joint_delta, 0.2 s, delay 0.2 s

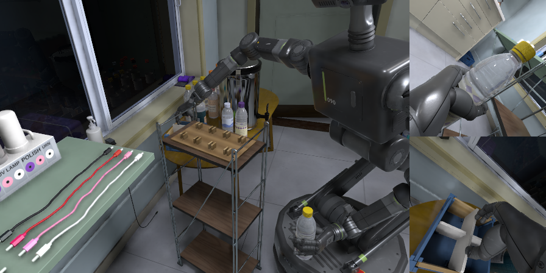R joints 58 88 -83 75 52 -24 71, 416 -706 565, 1 -1 -100, 68 -73 1, 63, tips 15 8 124, 24 86 125, 6 86 125, -10 41 66, -22 39 59. L joints -11 1 -28 60 23 62 64, 291 48 433, 74 -67 -1, -67 -74 -3, 27, tips 16 -21 124, 24 -75 128, 4 -51 115, -12 -51 117, -28 -91 108. Torso joints 112. Base. Camera 820 601 1278, -31 -80 -51, -92 39 -6

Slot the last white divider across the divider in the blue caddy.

R496492497490499502508498t499501501i500499500m500500500r500500500l500500500 L496501501507500493495485t501491499i500502500m500503498r500503499l500499500 B500500500
